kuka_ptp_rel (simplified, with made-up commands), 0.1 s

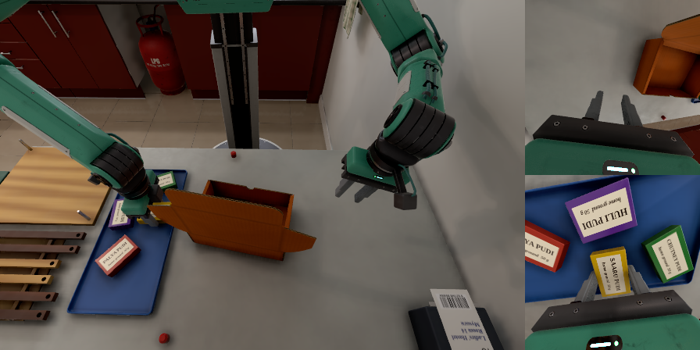R joints 71 39 -110 92 -108 59 -28, 547 -225 28, -1 0 -100, -100 4 1, 55. L joints 39 36 -39 91 62 -99 19, 602 258 160, -6 -20 -98, -26 -95 20, 35. Torso joints 786. Base. Camera 868 48 619, -58 4 -81, 6 100 0

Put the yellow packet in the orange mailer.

R: PTP_REL {A1 2.38, A2 0.86, A3 -0.23, A4 2.28, A5 1.29, A6 1.41, A7 -0.92}
R: GRIP(51.8)
L: PTP_REL {A1 0.09, A2 -0.01, A3 0.02, A4 0.00, A5 0.05, A6 -0.10, A7 0.02}
SET_torso({t1 -1.1})
